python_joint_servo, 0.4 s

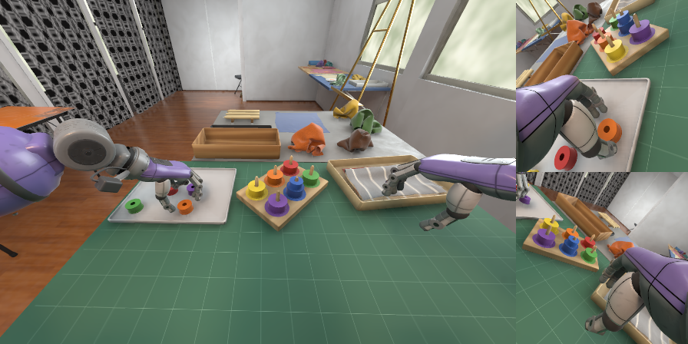R joints 113 99 -62 139 -96 53 -156, 433 -274 122, 16 7 -98, 92 36 18, 60, tips 15 9 125, 21 84 125, 4 84 125, -13 85 122. L joints 121 66 -83 114 88 -55 1, 526 190 36, 0 0 -100, -69 72 0, 48, tips 15 -15 125, 24 -78 125, 6 -79 126, -10 -40 66. Torso joints 246. Base. Head 0 37. Camera 219 0 361, 80 0 -60, 0 -100 0
right.servo_j([1.972, 1.732, -1.086, 2.425, -1.672, 0.925, -2.715])
right.gripper.move(0.060)
right.move_thumb(0.015, 0.009, 0.125)
right.move_index(0.021, 0.084, 0.125)
right.move_middle(0.004, 0.084, 0.125)
right.move_ring(-0.013, 0.085, 0.122)
left.servo_j([2.105, 1.160, -1.443, 1.987, 1.531, -0.965, 0.016])
left.gripper.move(0.048)
left.move_thumb(0.015, -0.015, 0.125)
left.move_index(0.024, -0.078, 0.125)
left.move_middle(0.006, -0.079, 0.126)
left.move_ring(-0.010, -0.040, 0.066)
torso.move(0.246)
base.move(0.000, 0.000, 0.000)
head.move(0.000, 0.649)

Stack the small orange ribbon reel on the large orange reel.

right.move_thumb(0.015, 0.010, 0.125)
left.servo_j([2.073, 1.160, -1.453, 1.985, 1.503, -0.934, 0.015])
head.move(0.002, 0.649)
